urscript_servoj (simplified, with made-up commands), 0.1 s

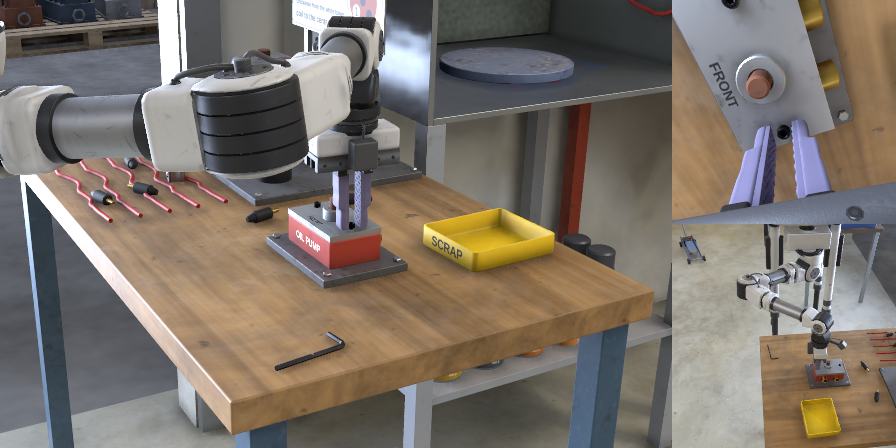R joints 58 98 -88 110 -82 89 -32, 708 -22 74, 1 0 -100, 99 -11 1, 15. Torso joints 584. Base. Camera 111 -1075 528, 45 82 -36, 88 -48 1
servoj([1.0192, 1.7102, -1.5288, 1.9259, -1.4336, 1.5538, -0.5551])
rq_move(221)
set_torso([0.584])
set_base([0.000, 0.000, 0.0000])

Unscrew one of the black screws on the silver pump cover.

servoj([1.0221, 1.7397, -1.5486, 1.9277, -1.4131, 1.5219, -0.0100])
